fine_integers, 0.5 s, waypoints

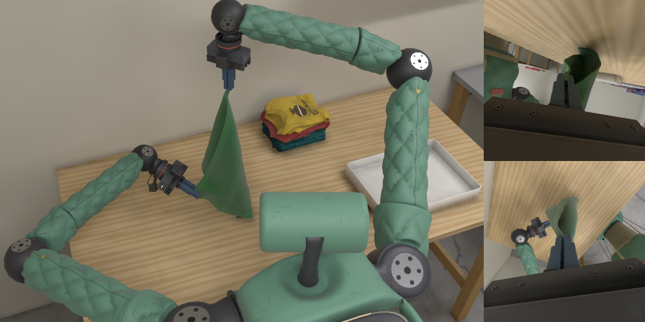R 696 -51 514, -1 2 -100, -73 -68 -1, 2. L 703 66 105, -60 -66 -46, 75 -67 -2, 3. Base. Camera -486 340 1389, 69 -25 -68, -35 -94 -1
69591,-5130,51353,-28666,12498,212,218,70323,6638,10543,21688,9917,-13354,307,0,0,0

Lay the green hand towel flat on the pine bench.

76404,-14338,49723,-25527,16597,1395,0,76529,15894,23500,22341,15370,-8748,9,-3,16,3
